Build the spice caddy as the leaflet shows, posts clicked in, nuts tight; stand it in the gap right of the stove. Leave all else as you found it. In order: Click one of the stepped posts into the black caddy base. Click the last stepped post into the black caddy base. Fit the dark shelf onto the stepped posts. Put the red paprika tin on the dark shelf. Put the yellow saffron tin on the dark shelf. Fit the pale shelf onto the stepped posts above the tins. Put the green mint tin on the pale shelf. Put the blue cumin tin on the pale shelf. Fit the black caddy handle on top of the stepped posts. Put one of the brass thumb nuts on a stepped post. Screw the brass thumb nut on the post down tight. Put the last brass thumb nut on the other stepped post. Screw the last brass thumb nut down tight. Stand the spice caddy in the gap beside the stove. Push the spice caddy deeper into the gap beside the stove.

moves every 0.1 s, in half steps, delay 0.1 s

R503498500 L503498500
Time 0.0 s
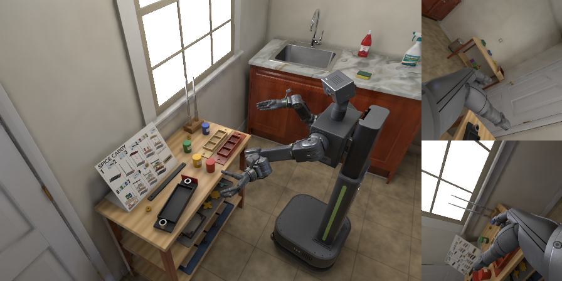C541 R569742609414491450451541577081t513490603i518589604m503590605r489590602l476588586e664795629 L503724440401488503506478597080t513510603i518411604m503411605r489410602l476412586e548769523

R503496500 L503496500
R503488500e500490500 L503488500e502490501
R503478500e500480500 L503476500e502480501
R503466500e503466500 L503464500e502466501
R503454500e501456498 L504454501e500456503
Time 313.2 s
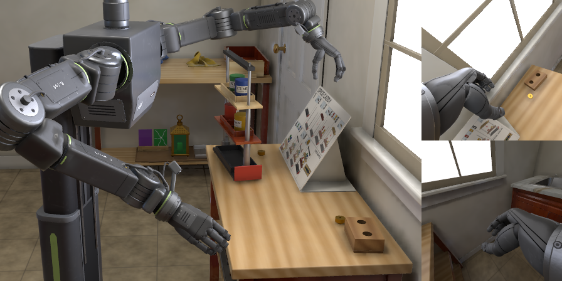C519 R504647520554571545564500423024t513521604i518558606m503558605r489558603l477560591e412574489 L584596664492599493403494522046t513490605i518431605m503431605r490431602l477430592e507565721

L531598441521488512500
L524602439520490510500e557520426
L514600442520492508500e546518431
L508596449516492505500
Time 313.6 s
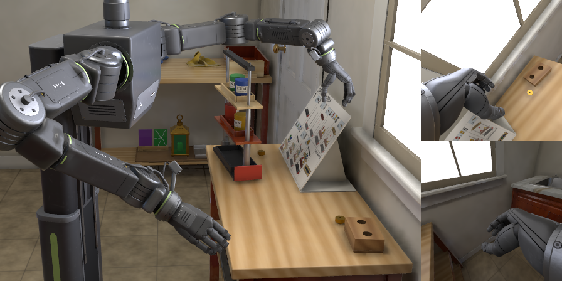C519 R504647520554571545564500423024t513521604i518558606m503558605r489558603l477560591e412574489 L590615653484599505402484514046t513490605i518431605m503431605r490431602l477430592e519569707

L503588454513494502500
L502578461509496501500
L500570468506498500500
L499566473504498499500
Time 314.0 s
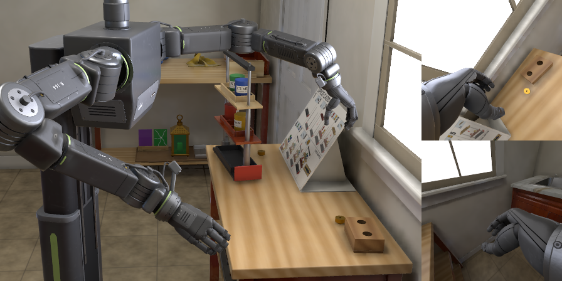C519 R504647520554571545564500423024t513521604i518558606m503558605r489558603l477560591e412574489 L591627647483598511402482510046t513490605i518431605m503431605r490431602l477430592e523572700

L498564475501498496500
L499566477500498494500
L499574479499498492500
L501582478497498491500e508536474
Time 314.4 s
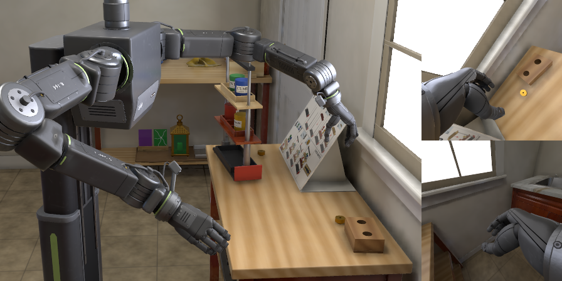C519 R504647520554571545564500423024t513521604i518558606m503558605r489558603l477560591e412574489 L591638643484598511402483508046t513490605i518431605m503431605r490431602l477430592e524577696

L506594479494498489500
L508606480491498486500
L512616485488498485500
L513618489488500485500
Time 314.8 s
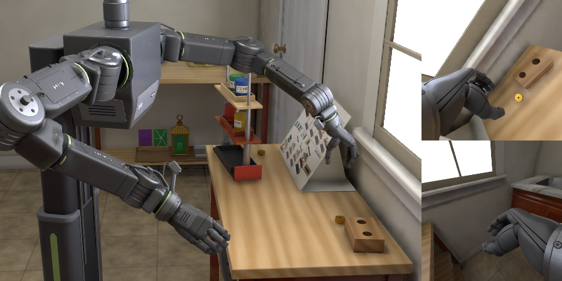C519 R504647520554571545564500423024t513521604i518558606m503558605r489558603l477560591e412574489 L593655639490599508401490508046t513490605i518431605m503431605r490431602l477430592e525584692

L515618495489502487500
L515614499489502487500
L511600501e491558461
L509586501493500492500e493548460
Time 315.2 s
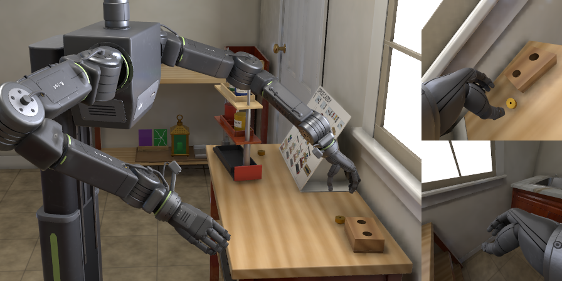C519 R504647520554571545564500423024t513521604i518558606m503558605r489558603l477560591e412574489 L596676637498600502400497509046t513490605i518431605m503431605r490431602l477430592e524599685

L507568502
L503554501
L501534502
hold
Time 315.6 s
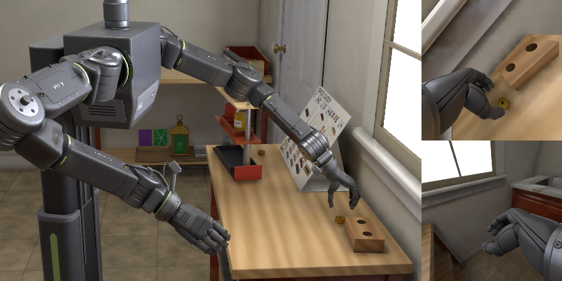C519 R504647520554571545564500423024t513521604i518558606m503558605r489558603l477560591e412574489 L597686637499600500400499509046t513490605i518431605m503431605r490431602l477430592e523603681

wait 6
L499498503
hold
hold
L499516509
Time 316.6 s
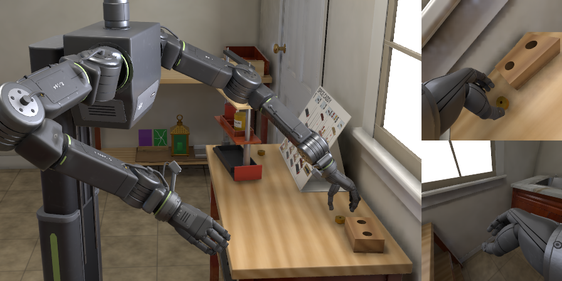C519 R504647520554571545564500423024t513521604i518558606m503558605r489558603l477560591e412574489 L597687638500600500400500509046t513490605i518431605m503431605r490431602l477430592e522605680

L497532516499498498500
L497542516
L497538510
L498534505
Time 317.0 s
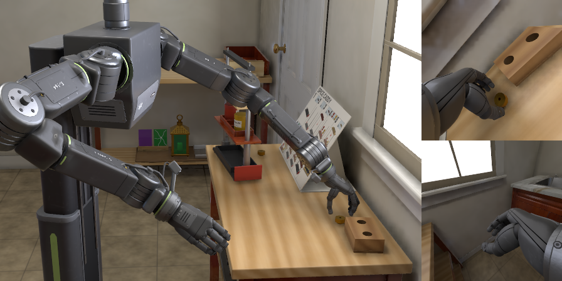C519 R504647520554571545564500423024t513521604i518558606m503558605r489558603l477560591e412574489 L597692639500600500400500508046t513490605i518431605m503431605r490431602l477430592e521607678

L499528503
hold
L498508501
hold
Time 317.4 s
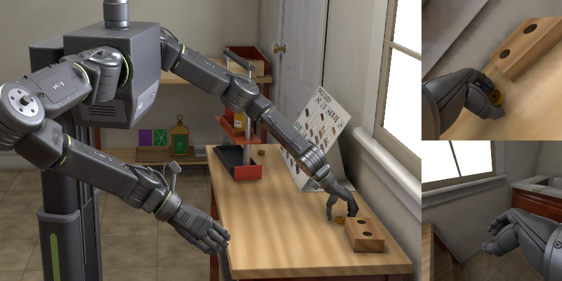C519 R504647520554571545564500423024t513521604i518558606m503558605r489558603l477560591e412574489 L597696639501600500400501508046t513490605i518431605m503431605r490431602l477430592e520611674

hold
hold
Lt500494500i500506500m500505500r500506500l500504500
Lt500488500i500511500m500511500r500511500l500510500
Lt500488500i500512500m500512500r500512500l500510500
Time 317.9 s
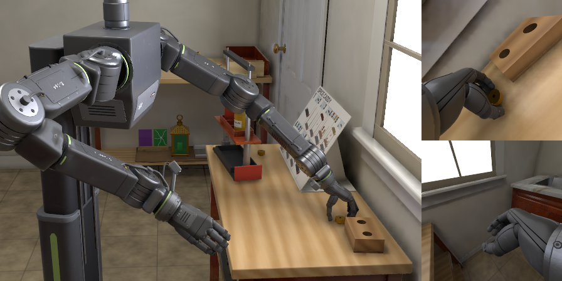C519 R504647520554571545564500423024t513521604i518558606m503558605r489558603l477560591e412574489 L597697639501600500400501508036t513485605i518437605m503436605r490436602l477434592e520611674

Lt500494499i500503500m500502500r500505500
Lt500501500i500501500m500501500r500502500l500499500
Lt500496499i500503499m500501500r500504500l500503500
Lt501486497i500509498m500505499r500506500l500506500
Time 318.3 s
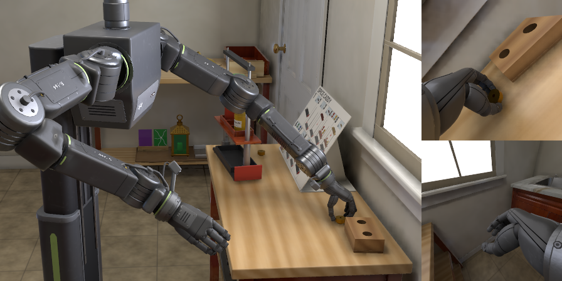C519 R504647520554571545564500423024t513521604i518558606m503558605r489558603l477560591e412574489 L597697639501600500400501508027t512481605i518441605m503441605r490442602l477439592e520611674

Lt502478493i500513497m500507498
Lt503477492i499514496m500506498
Li499515496m500507498l500502499
hold
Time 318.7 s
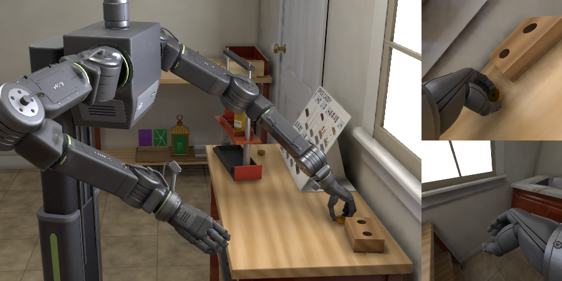C519 R504647520554571545564500423024t513521604i518558606m503558605r489558603l477560591e412574489 L597697639501600500400501508022t512477604i518441605m503443605r490448602l477445592e520611674

Li499516495
Lt502482494i499514496
Lt502485495i499512497m501506498
L497496503t501487497i500511498m501505499
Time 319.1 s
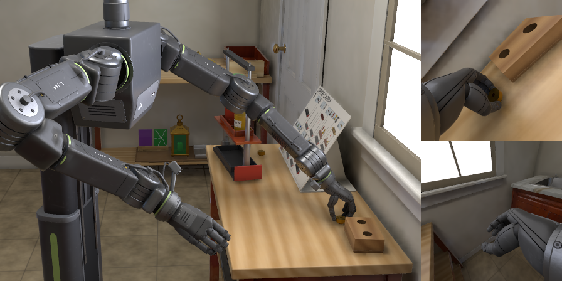C519 R504647520554571545564500423024t513521604i518558606m503558605r489558603l477560591e412574489 L597697639501600500400501508022t513477604i517441605m503444605r490448602l477446591e520611674

L497480503t501488497i500510498m500504499
L499458503t501489497
L499426503501502502500t501491498i500508498m500503499
L496402501503506501500t501493499i500506499m501502499e518436557
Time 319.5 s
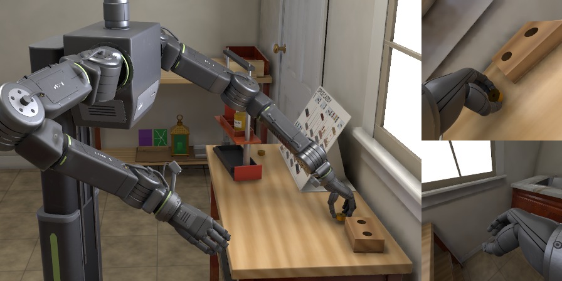C519 R504647520554571545564500423024t513521604i518558606m503558605r489558603l477560591e412574489 L597693639501600500400501508023t512478604i518442606m503444605r490448602l477446591e521609676

L494390500507512502500t501494499
L490392501510516503500m500501499
L489402504511518502500
L489412506514520504500t500494499
